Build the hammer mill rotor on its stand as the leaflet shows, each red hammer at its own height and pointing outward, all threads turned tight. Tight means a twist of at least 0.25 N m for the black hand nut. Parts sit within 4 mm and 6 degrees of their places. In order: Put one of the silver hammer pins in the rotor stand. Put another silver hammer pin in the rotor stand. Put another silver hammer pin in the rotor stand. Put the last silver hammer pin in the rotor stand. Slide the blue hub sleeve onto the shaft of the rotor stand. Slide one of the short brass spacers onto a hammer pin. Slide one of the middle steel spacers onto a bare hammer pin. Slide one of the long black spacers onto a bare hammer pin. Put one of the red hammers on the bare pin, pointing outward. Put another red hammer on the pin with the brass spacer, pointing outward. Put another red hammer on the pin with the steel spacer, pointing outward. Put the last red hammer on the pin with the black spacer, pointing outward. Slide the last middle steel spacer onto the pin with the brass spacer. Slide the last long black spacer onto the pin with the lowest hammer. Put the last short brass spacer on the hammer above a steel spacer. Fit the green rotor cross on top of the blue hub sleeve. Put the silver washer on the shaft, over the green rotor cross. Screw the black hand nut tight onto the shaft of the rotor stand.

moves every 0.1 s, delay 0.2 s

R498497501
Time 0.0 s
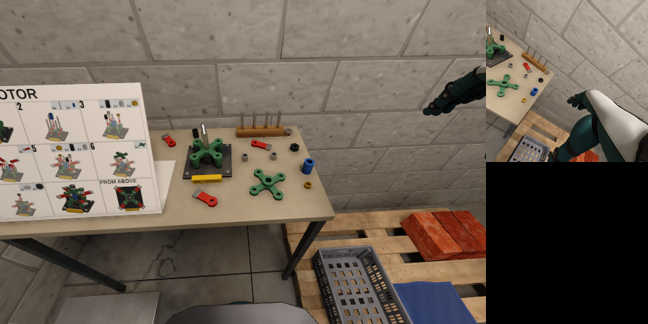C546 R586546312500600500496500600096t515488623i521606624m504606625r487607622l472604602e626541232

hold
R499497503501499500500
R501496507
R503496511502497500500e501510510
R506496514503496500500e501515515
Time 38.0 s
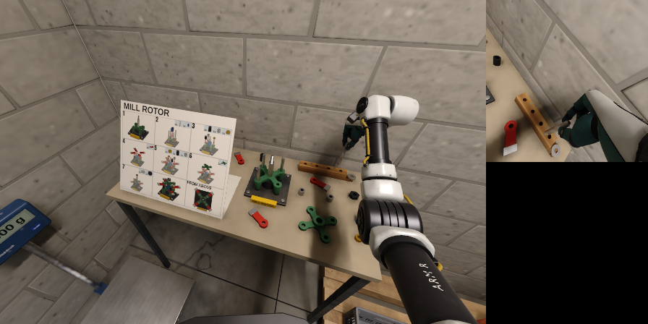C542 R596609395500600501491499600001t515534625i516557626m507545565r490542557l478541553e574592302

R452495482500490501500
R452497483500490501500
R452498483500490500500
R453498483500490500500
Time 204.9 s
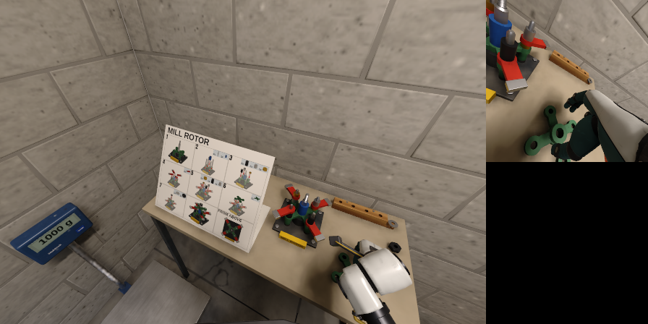C541 R589659311500600500563500578071t516504624i524590626m506590626r490540566l479539559e583626215

hold
hold
Ri500499500
R499503501t500505500i500496500m500495500
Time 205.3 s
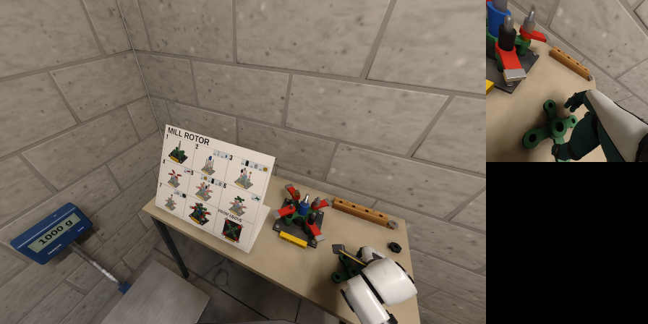C541 R590662309500600500562500578071t515504624i524590626m506590625r490540566l479539559e587622210

R499512501
R499519501500501500500i500496500
R499521501t500505500m500498500
R499517501t500501500
R499509501
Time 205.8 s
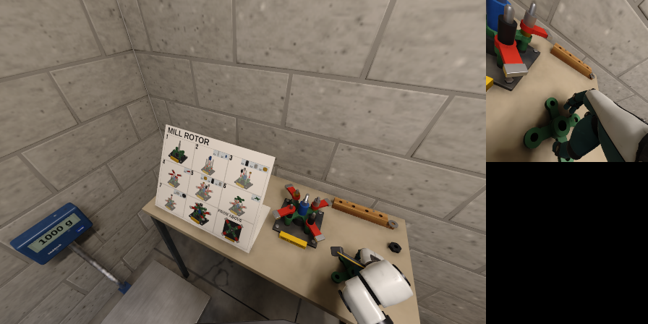C541 R590666309500600500563500578063t515508624i524586626m506585625r490540566l479539559e583624210

R499502501
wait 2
Rt500509500i500491500m500491500
R499499501t500512500i500489500m500488500
Rt500511500i500488500m500489500
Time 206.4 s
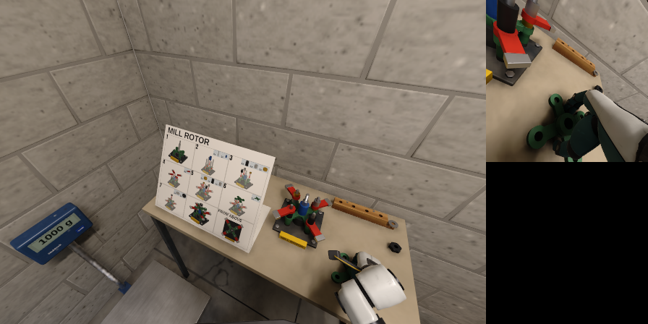C541 R590671309500600500563500578060t515509624i524585626m506584625r490540566l479539559e580625209

Rt500501500i500501500m500500499
Rt501512498i499497499m500496498r500500498l500500499
Rt502524495i499491498m499491497r500500497l500500497
Rt502529492i499487497m499487496
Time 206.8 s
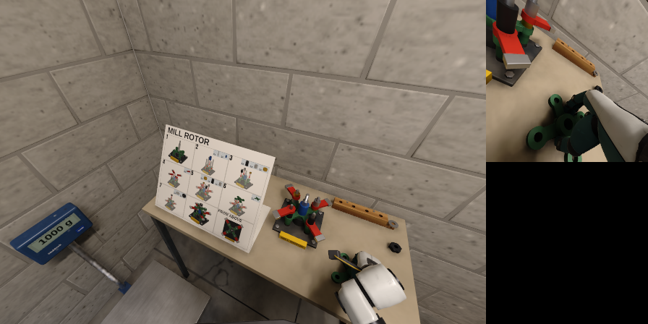C541 R590671309500600500563500578046t515516625i524578626m506577625r490540566l479539559e580625209

Rt502526493r500500497
Rt502530491i499484497m499482495r499500497l501501498
Rl501501498
Rr500500497l501501498
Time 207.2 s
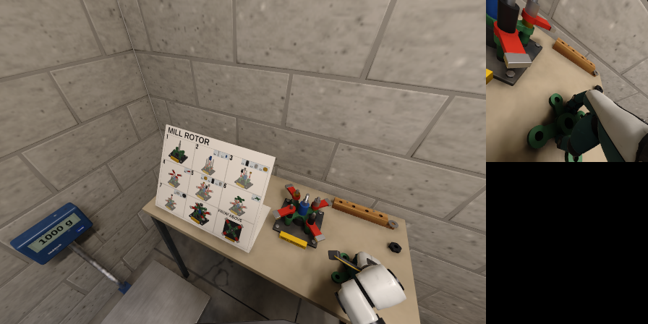C541 R590671309500600500563500578042t516520624i523576625m506577624r491540562l479539556e580625209

Rm499484496l500500498
R499497501r500501497l500500498
R499487502500499499500
R497474505l500501498
R492460516
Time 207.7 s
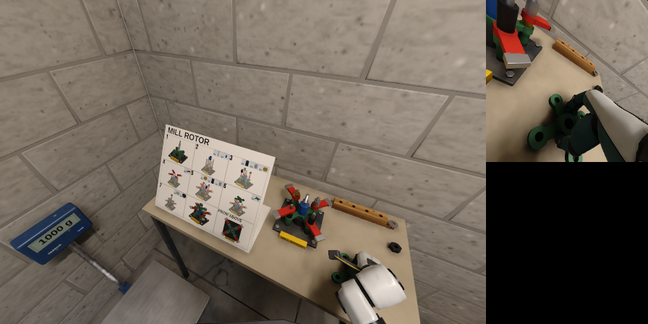C541 R590671309500600500563500578041t515520624i523576625m507576625r490541559l479540553e580625209

R486451527i500485497m499484495r500501499
R482449536499500500500
R480453539499501500500
R479458541t502530491r499501499l500501499
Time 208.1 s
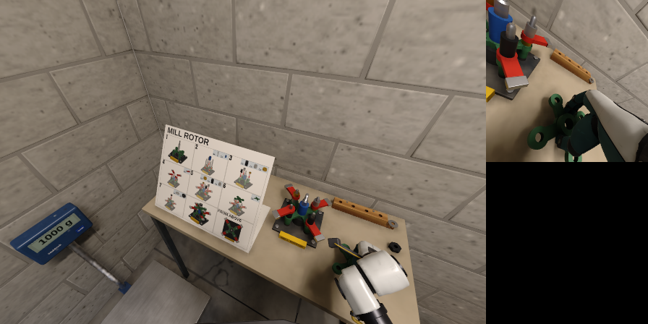C541 R588658314500600500562500578041t515520624i523575625m507576625r490541557l478541552e580628217

R478460541
R477460542500499499500
R476461541500498499500
R473463541500496500500
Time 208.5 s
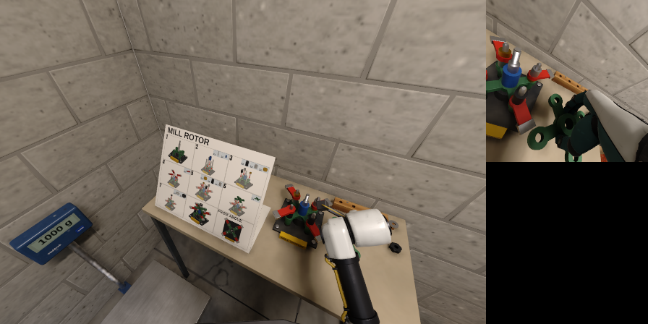C541 R580642330500600499563501578041t515520624i523575625m507576625r490543556l478542551e563636244

R469465540500495500500
R465472539500492500500
R463479536501489500500
R469488528501490500500
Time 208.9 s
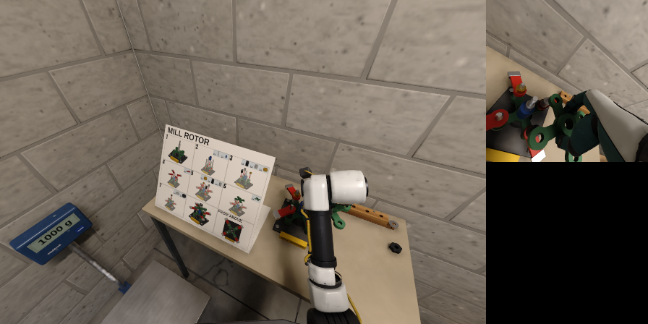C541 R570628346501600498559501580041t515520624i523575625m507576625r489543556l478542551e544631269

R477493519500492500500
R488496509
R495496502501498500500
hold
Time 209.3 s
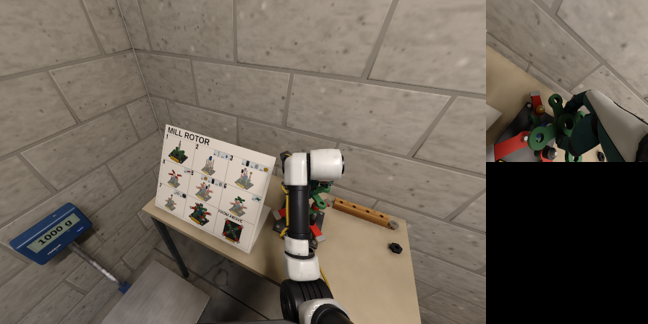C541 R558624359501600498548501588041t515520624i523575625m507575625r489543556l478542551e533625278

hold
hold
hold
hold
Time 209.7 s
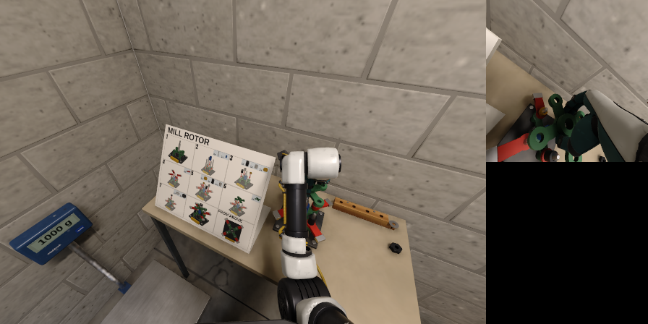C541 R557624360501600499547501589041t515520624i523575625m507575625r489543556l478542551e532625279

R499496497
hold
hold
hold
R500499499499502498500
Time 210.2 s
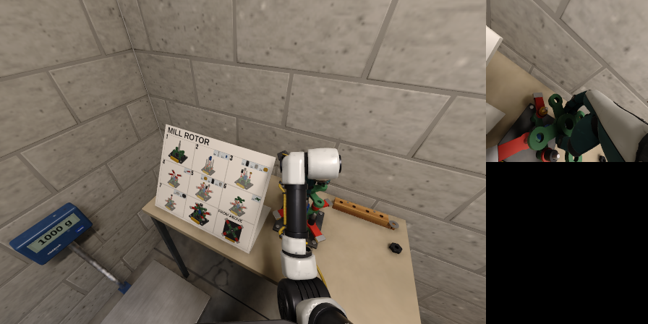C541 R557624359501600498547501588041t515520624i523575625m507575625r489543556l478542551e532625278

R500503499499504497500
R499510499499503498500
R499515499
R499518499t503530491i500486498m498483495
R499517499
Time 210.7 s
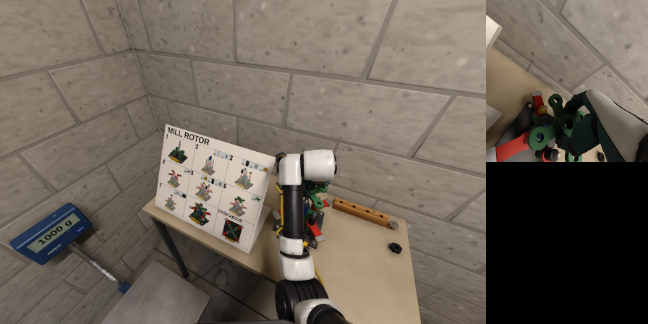C541 R557626359503600497550501587041t515520624i523575625m507576625r489543556l478542551e531626277

R499513499
R499509499
R499507499
R499506499
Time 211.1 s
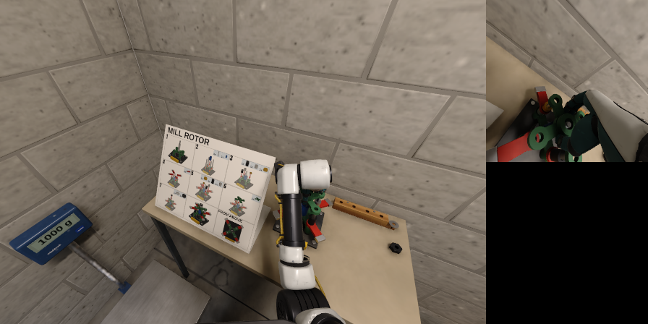C541 R557635359503600497550501587041t515520624i523575626m507575625r489543556l478542551e531628273

R499505499
R499502499
R499502499
R499502499
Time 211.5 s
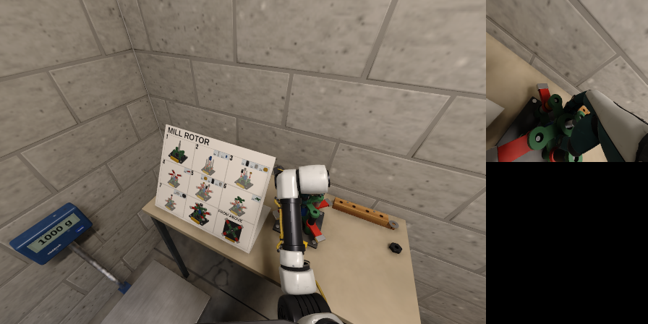C541 R557639359504600497550501587041t515519624i523575626m507575625r489543556l478542551e532629271

R498501499
hold
hold
R499496499
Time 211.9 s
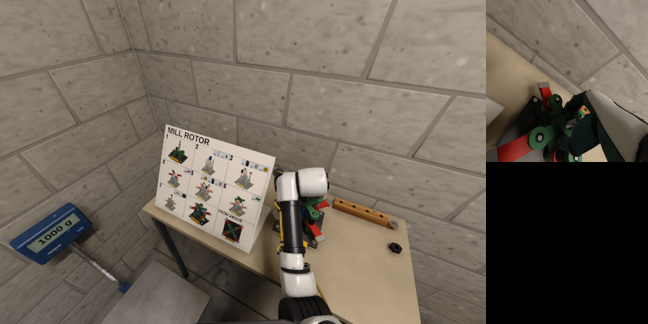C541 R557641359503600497550501587041t515519624i523575626m507575625r489543556l478542551e532630270

hold
R499497499t501516497i500493499m499491498
R498496499t499500500i500499500m500499500
R498492499t500498500i500502500m500502500
R498484499t500496500i500504500m500504500
R499477499t501490500i500509500m500509500r500499502l500499501
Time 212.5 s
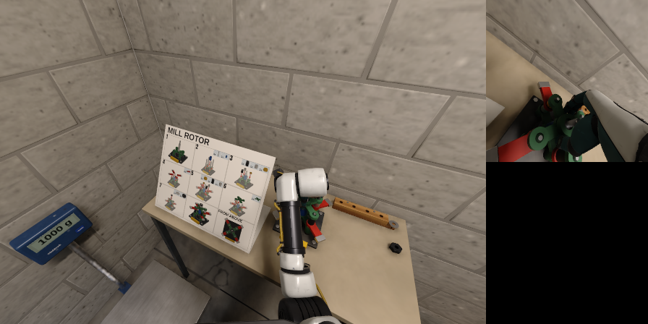C541 R557641359503600497550501587042t515518625i523576626m507576626r489543556l478542551e532630270

R499471499t500492500i500506500m499506500r501497503l501497503
R499471499t500496500r500498506l500499504
R499477499r500499504l501498504
R499485499r500500503l501499506
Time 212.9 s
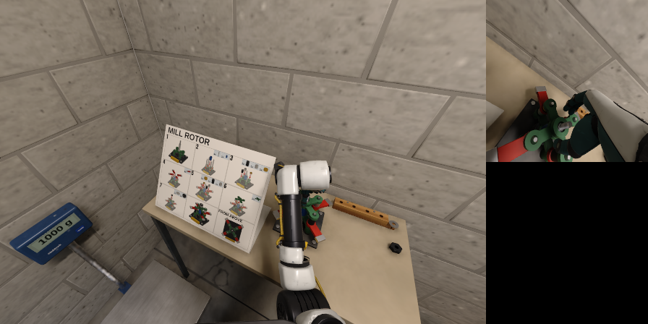C541 R557633360504600497550501587057t515511625i523583626m507583626r490541557l478541552e532627274

Ri501500500r500500502
Rr500500502
Rr500500502
Rr500500502
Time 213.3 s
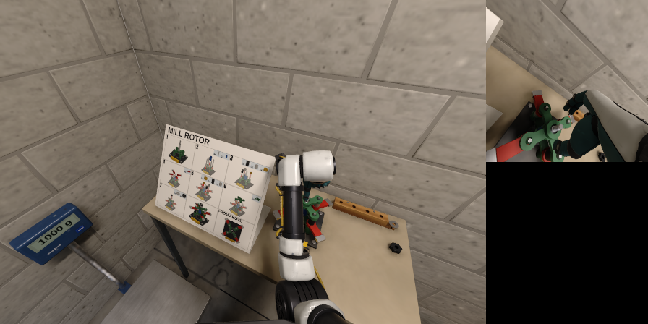C541 R557627359504600497550501587058t515510625i523583626m506583626r490540562l479539558e531625278

R499498499r500500502
Rt500498500i499503500m500495498
Rt500491501i496511501m499481489
Rt500483500i494516500m499467472
Rt500481498i494516498m500467460
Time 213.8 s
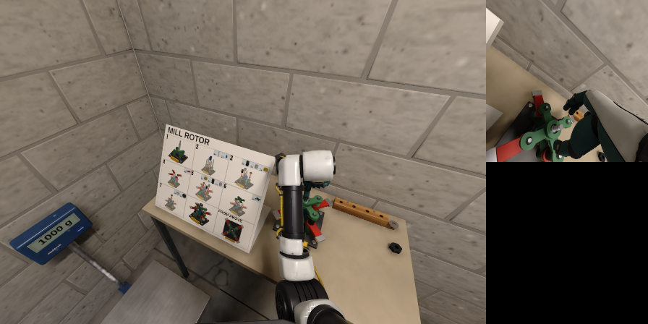C541 R557627359503600497550501587058t515510625i523585626m506580624r490540565l479539559e531625278

Rt501486498i495512497m502480461r500500501
hold
Rm500499490
Rt500499500m500500497
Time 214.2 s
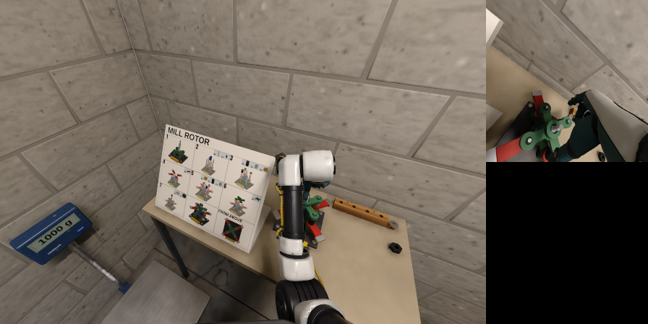C541 R557627360503600497550501587070t515489623i516604624m506544580r490540566l479539559e531625278

R501499498500499500500t499505501i499494502
R511501498500497500500t499513502i499488502
R523505497500495500500t500513501
R538509497501492500500t500511501i500489500
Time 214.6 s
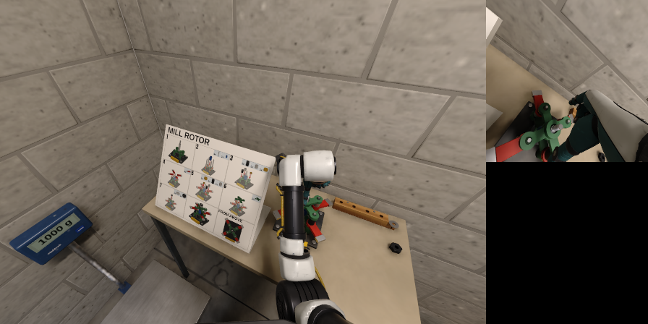C541 R558627359503600497549501587069t515490623i515603625m506544575r490540566l479539559e532626278

R547512496501490500500i500490500
R552512496501489501500t500503499i500490500
R551512496500489501500t500501498i500496500
R552513496500489501500t500506499i500497500
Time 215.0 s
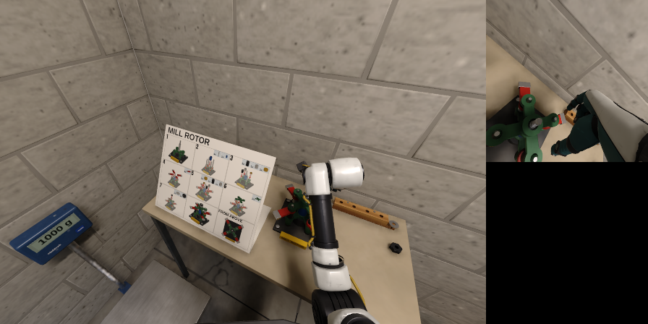C541 R574631359504600498538501592047t515504626i515588626m506544574r490540566l479539559e551629274

R552514497501488501500t500501500i500497500
R553514497501488501500t500511500i501486499m500500497r500500498l500501499
R553514497501489501500t500501500i500500499m500499500r500501500l500500501
R553515497501489501500t501513499i501491499m500500499r500500499l500500499
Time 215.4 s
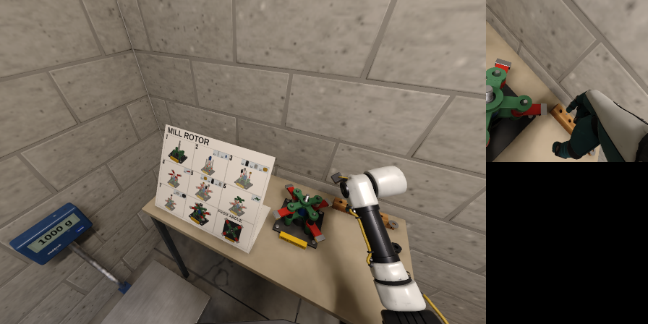C541 R595637358503600498523501597041t515507625i515582626m506544574r490540566l479539559e582624263

R553516497501489501500t500499499i500507500m500500501r500500501l500500501
R553517497501489501500t500499500
R553519497501489500500m500500501
R551522496501490500500
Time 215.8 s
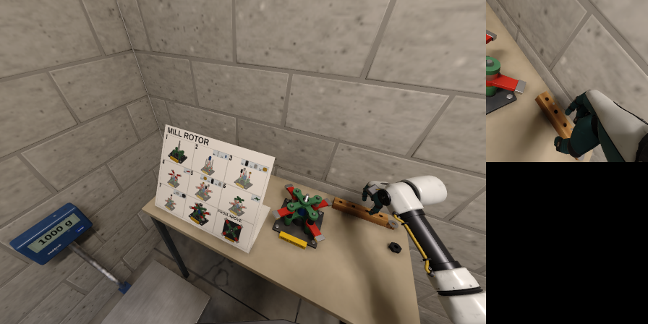C541 R617644357501600499507501600031t515515624i516578625m506544573r490540566l479539559e603611255

R549524496501491500500
R543526496501492500500
R536527496500493500500
R526524496500495500500
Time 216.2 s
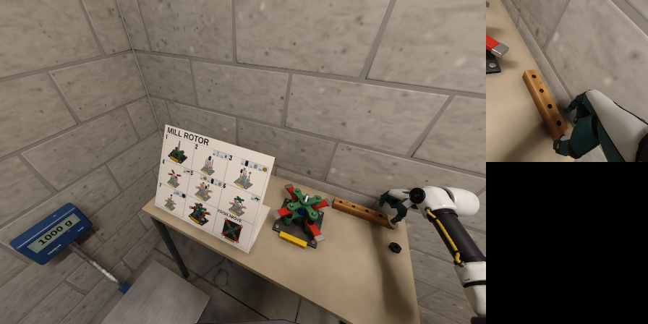C541 R638654356501600500494500600037t515511625i515582625m506543574r490540566l479539560e608603257

R517518496500497500500
R507509497
hold
R499498498
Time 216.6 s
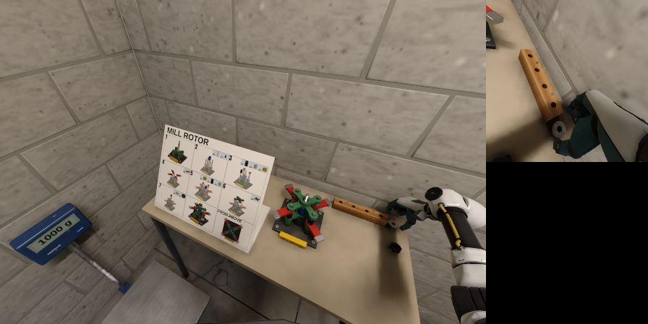C541 R648664354500600500487500599037t515511625i515583625m506543574r490540566l479539560e605602267

hold
hold
R498504500t500505500i500497500
R499510500t501514498i501487499m500500498r500500498l500500498
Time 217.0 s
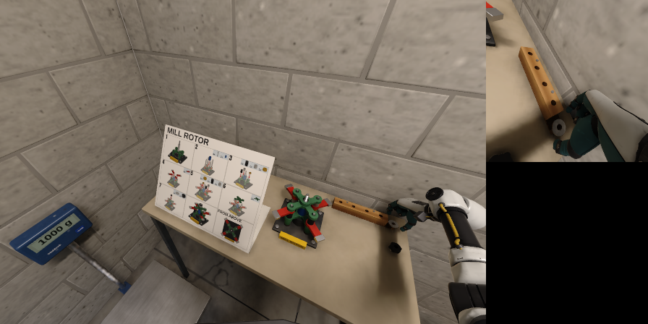C541 R648664354500600500487500599037t515511625i515583625m506543574r490540566l479539560e605601268

R499512500t500506499i500495500m500501500r500500499l501500500
R499509499t501515498i501486498m500500498r500500498l500500498
R498504499t499495501i499504501m500500501r500500501l500500501
R498501498l500500501
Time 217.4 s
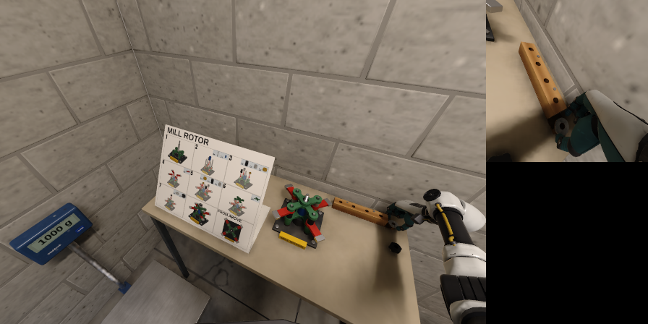C541 R649668355500600500487500599024t515520624i516574625m506544573r490540565l479539559e603601271

Rt500491501
Rt500496500
hold
hold
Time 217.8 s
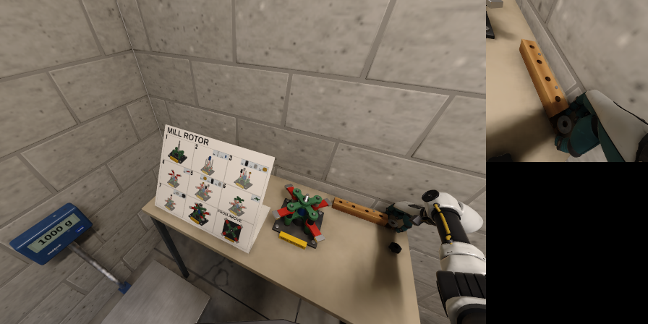C541 R649670355500600500487500599030t515516624i515577626m506544574r490540566l479539560e602601273

hold
Rt500501500
hold
R498496498
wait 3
R497498498t500511500i500489500
R497499498t500504500i500495499l500500499
Rt500503500i500495499l501500500
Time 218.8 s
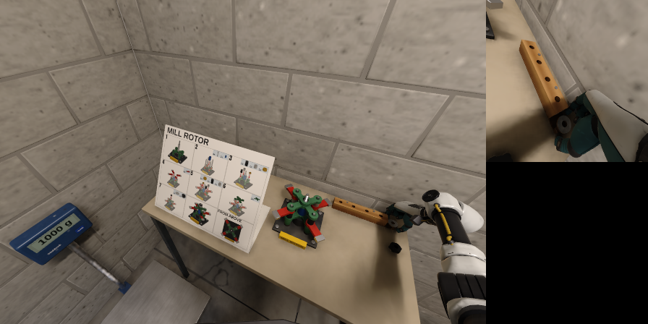C541 R649669355500600500487500599030t515516624i515578626m506544574r490540566l479539560e602601272

Rt500504500i500495500
Rt500504500i500496500
Rt500504500i500496500
hold
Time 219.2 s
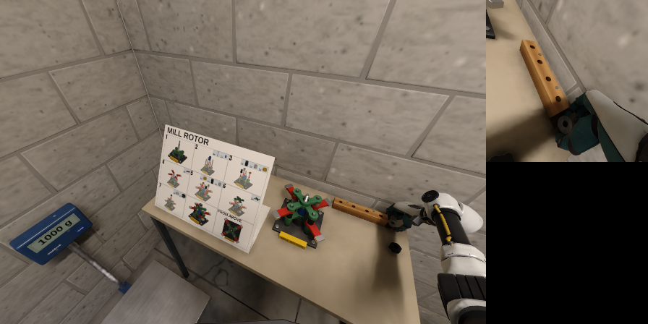C541 R648670354500600500487500599020t515522624i515571625m506544574r490540566l479539559e602602272

Rt501504499i500497499m500500498r500500498l500500498
Rm500500497r500500497
R499492499499500500500t501505499i500495499m500500497l500500497
R499481500m500500497r500500497
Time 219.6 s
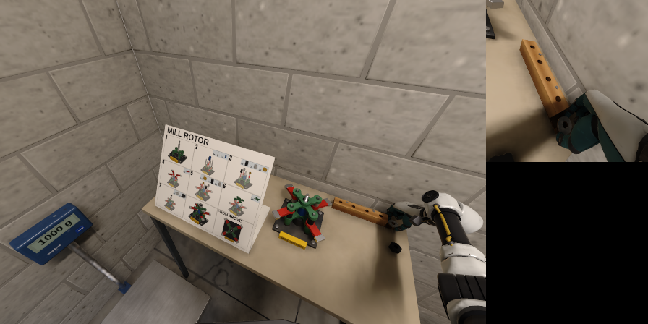C541 R648670354500600500487500599017t514523625i515568625m506544574r490540566l479539559e602602272

R496470500m500500497l500501498
R491465499r500501498
R481463499500499500500
R468463501500498500500
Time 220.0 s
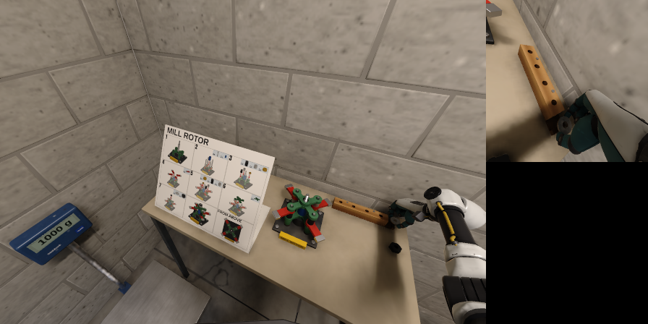C541 R648664355500600499487501599017t515524624i515567625m506544570r490540562l479539556e604601269

R457466502500497500500
R451469503500496500500
R448472503500496500500t500506499m500500499r500500499l500500499
R446474503500496500500i501495499
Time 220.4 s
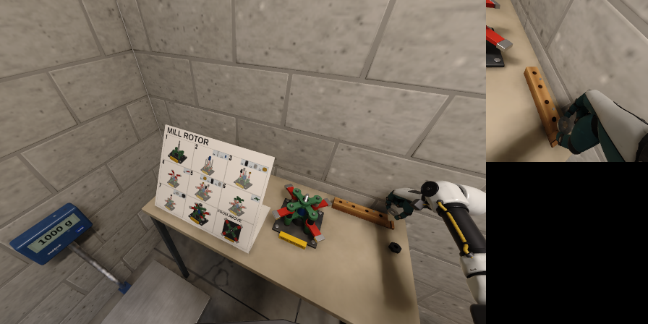C541 R637650356501600499485501599017t515524624i515567625m506544569r490541561l479540555e609601259

R446476504500496501500t500507499i501494499m500500498r500501498l500500498
R445477504500496501500i501493499
R446477504500496500500t501508499m500501498r499501498l500501498
R445478503500495500500m500501498
